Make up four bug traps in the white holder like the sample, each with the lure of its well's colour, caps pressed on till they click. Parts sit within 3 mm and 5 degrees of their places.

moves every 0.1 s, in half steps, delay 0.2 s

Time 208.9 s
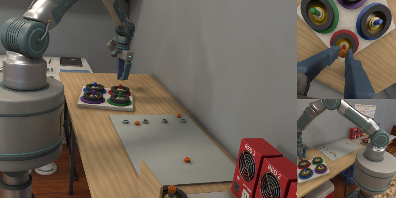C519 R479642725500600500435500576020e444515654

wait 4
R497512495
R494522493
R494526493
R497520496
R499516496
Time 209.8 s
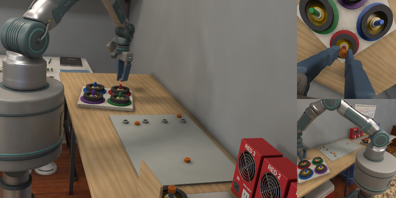C519 R478645724500600499435500576020e444517655

R499514496
R499510496
R499510496
R499508496
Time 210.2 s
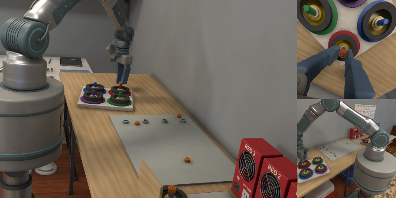C519 R478648724500600499435500576020e444519656

R499508496
R499506496
hold
hold
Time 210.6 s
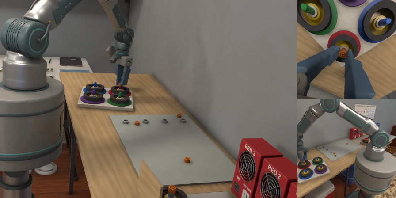C519 R478649724500600500435500576020e445519657

R499506496
R499510496
R499514496
R499516494
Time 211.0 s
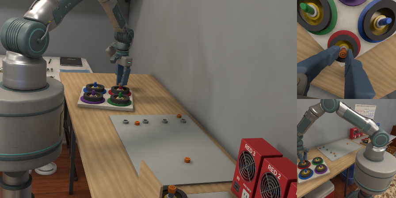C519 R478649724500600500435500576020e445520657

R497518495
R499518494
hold
hold
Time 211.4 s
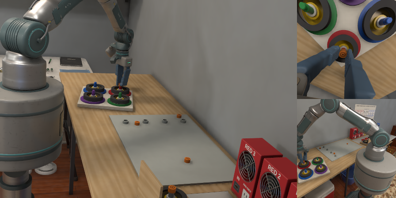C519 R478650725500600500435501576020e445520657

R499510494
R499500494
R499492494
R499484494
R499478494
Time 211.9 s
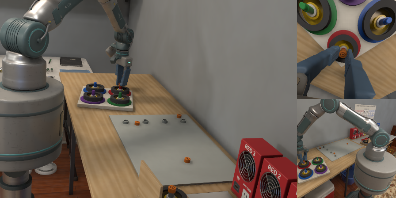C519 R478649724500600499435500576020e445520657

R499478494
hold
R499496496
hold
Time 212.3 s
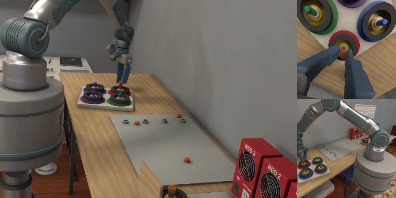C519 R478646724500600500435500576020e444517655

hold
hold
R499508496
R499514496
R499518496
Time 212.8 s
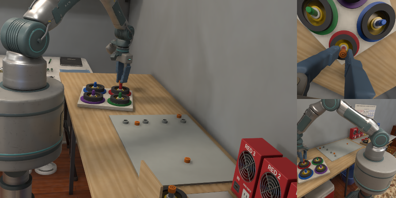C519 R478646724500600500435500576020e444517655

R499516496
R499512496
R499508496
R499504496
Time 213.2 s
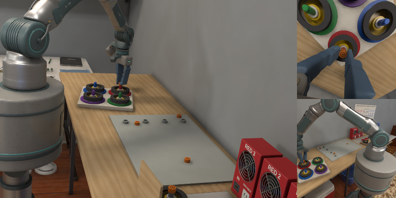C519 R478649724500600500435500576020e445519656

hold
hold
R498502498502500500511
R496500501
hold
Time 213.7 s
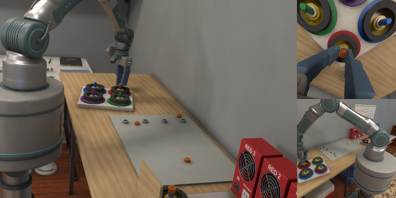C519 R478650724500600500436500576020e445519657

hold
hold
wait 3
R497478496
R497454496
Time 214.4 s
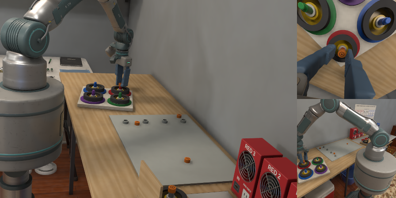C519 R478650725500600500436500576031e444519657

R499440494
R503444485
R512454457
R521464424498502502500
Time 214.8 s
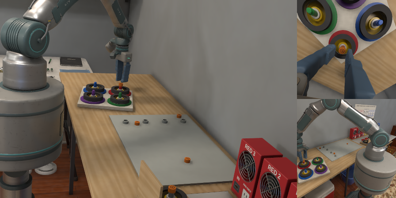C519 R477641724500600501435500576031e443513653

R528478398498504502500
R532488387500504500500
R531498383500504500500
R531500381
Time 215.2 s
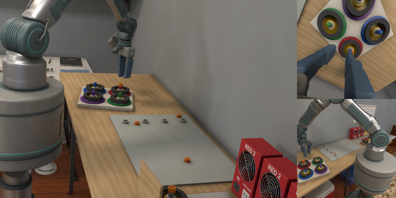C519 R483634707500600501437499578031e445503643

R533502381498504500500
R533500381
R533500383498504500500
R531502383498504500500
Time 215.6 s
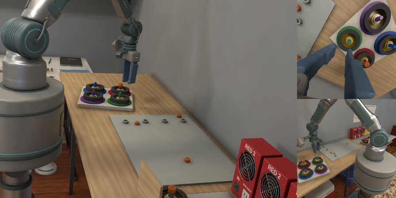C519 R489634686500600501439499579031e449497631

R533502383498504500500
R531502381498504500500
R533508381
R530518386498504498500
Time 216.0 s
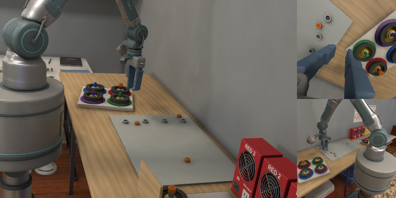C519 R496634664499600501441499580031e453493620

R529538400
R522558420498504500500
R513580452
R504586481
